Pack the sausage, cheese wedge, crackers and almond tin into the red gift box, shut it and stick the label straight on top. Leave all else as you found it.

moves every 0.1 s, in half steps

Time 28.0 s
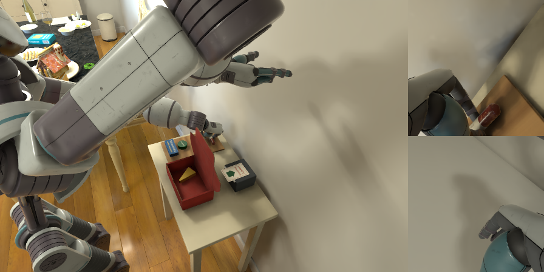C544 R552590422585503553553500415084t521486652i522625654m508555593e507525332 L518746505485591539407500463005t522460653i524424655m509446582e390676494

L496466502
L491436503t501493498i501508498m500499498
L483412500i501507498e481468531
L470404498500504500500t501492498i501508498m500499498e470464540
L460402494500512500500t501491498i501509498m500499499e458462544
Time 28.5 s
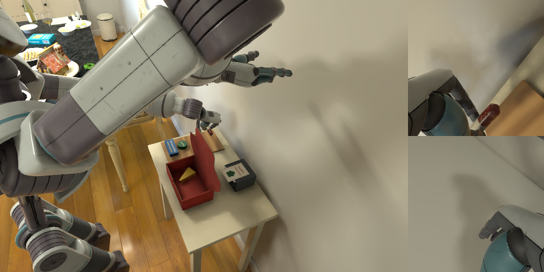C544 R552590422585503553553500415084t521486652i522625654m508555593e507524332 L513726505487591540406501466006t522460653i524424655m509445579e385670501

L447412485501516503500e448466544
L441414479501520503500e441464544
L437424469499524502500i501510497e436466541
L432432458499524502500e435468535
L431442445499526502500e438474530
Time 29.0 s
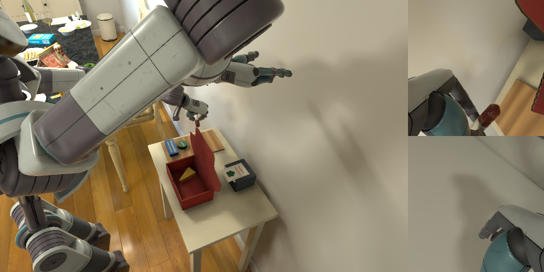C544 R552590422585503553553500415084t521486652i522625654m508555593e507525332 L497705496495590543401501486006t522460653i524424655m509444579e368661512

L433450435499528502500e443478524
L436466424498528503500e451484515
L444476415498528503500e463488508
L455492406499528502500e479498502
L467508400499528502500
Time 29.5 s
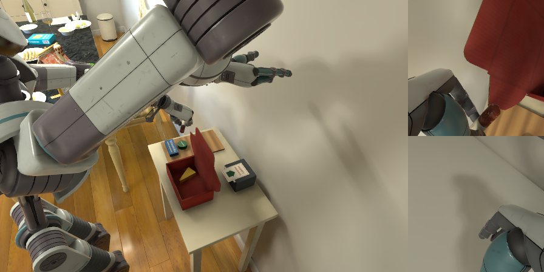C544 R552590422585503553553500415084t521486652i522625654m508555593e507524332 L482698474506590543401501512006t522460653i524424655m509444579e356658516

L481518397499528502500
L492528398499528502500
L503536400499528502500t501492498i501508498
L510544405499526502500t501495499i501505499e535528480
L518548410499526502500i501504499m500501502e540528477
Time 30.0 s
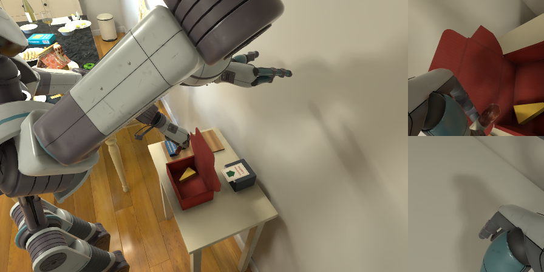C544 R552590422585503553553500415084t521486652i522625654m508555593e507525332 L482707448516590540407500537006t522461653i524424655m509444579e362665511

L523554414497526501500i501505499m500501503e538530473
L527560419498524499500t501493498i501506498e538532470
L526566423500522500500t501492498i501508498m500499500
L523564431500518500500t501491498
L521558444498510499500i501509497m500499498
